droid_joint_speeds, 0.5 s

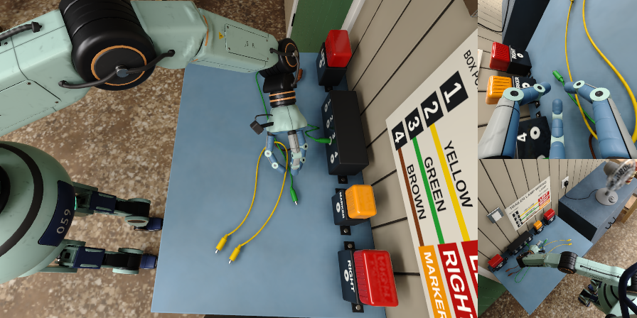R joints -29 69 52 -57 82 -50, 612 125 47, 20 -80 -57, -13 55 -82, 26, tips 0 -21 147, 18 11 146, -18 11 146. Torso joints 285. Base. Camera 491 -103 628, -1 39 -92, 100 4 0

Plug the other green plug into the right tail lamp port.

[0.15, -0.10, 0.23, 0.03, -0.29, -0.01, 0.82, 0.000, 0.000, 0.000, 0.000, 0.000, 0.000, 0.000, 0.000, 0.000, 0.000, 0.000, 0.000, 0.000]
